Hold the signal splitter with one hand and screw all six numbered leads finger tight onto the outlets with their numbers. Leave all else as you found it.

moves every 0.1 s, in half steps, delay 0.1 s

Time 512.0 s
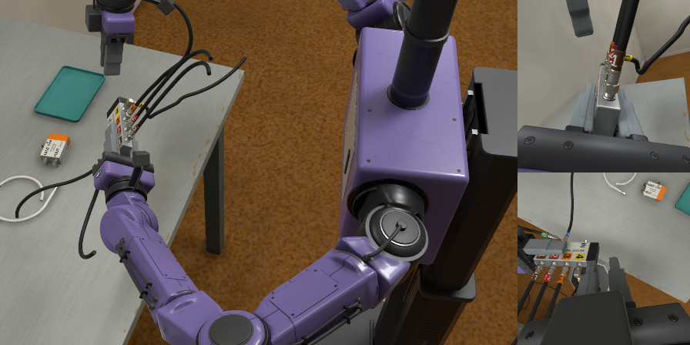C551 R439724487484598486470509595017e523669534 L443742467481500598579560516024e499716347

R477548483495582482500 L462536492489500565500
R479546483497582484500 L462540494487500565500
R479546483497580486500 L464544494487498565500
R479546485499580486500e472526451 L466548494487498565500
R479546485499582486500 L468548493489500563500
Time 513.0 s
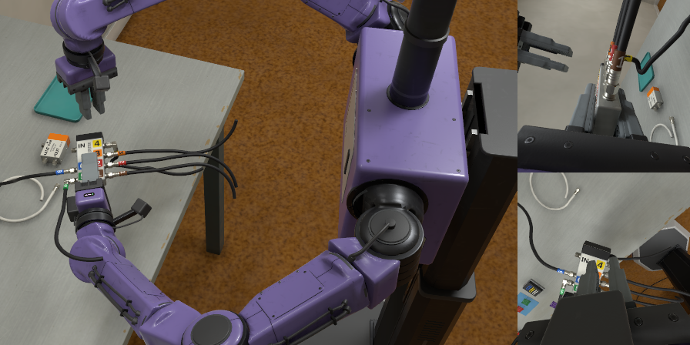C551 R429745479496600496582505557017e510679509 L429760464481500598503600501024e494729354

R485532489504558494500
R490522492504542496500
R494512496502522498500
hold
hold
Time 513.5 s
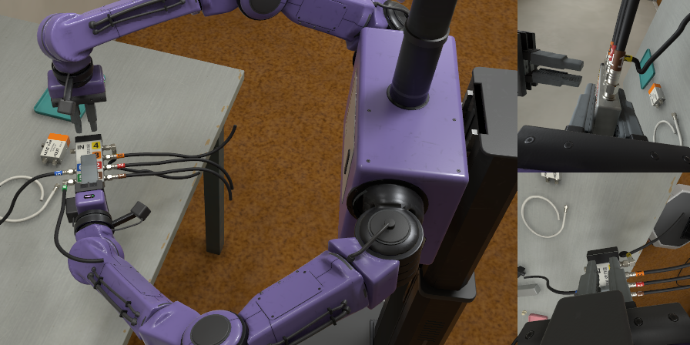C551 R426751477500600500598500519017e506688503 L428761464481500598500600500024e494729354

hold
L500498500
hold
hold
hold
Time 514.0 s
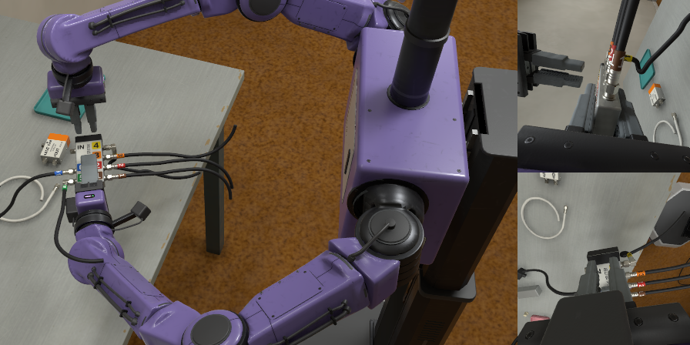C551 R426752477500600500598500518017e506688503 L428761464481500598500600500024e494729354

hold
hold
hold
hold
hold
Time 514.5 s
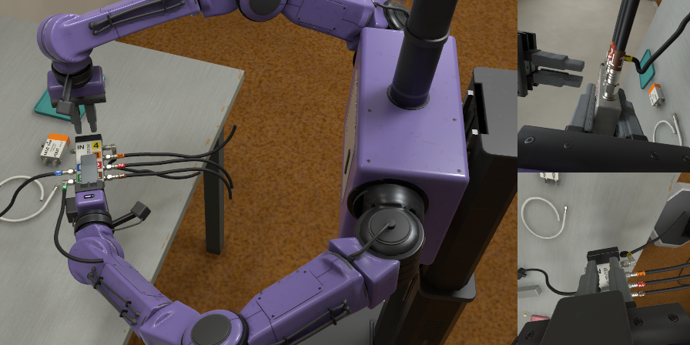C551 R426752477500600500598500518017e506688503 L428761464481500598500600500024e494729354

hold
hold
hold
hold
hold
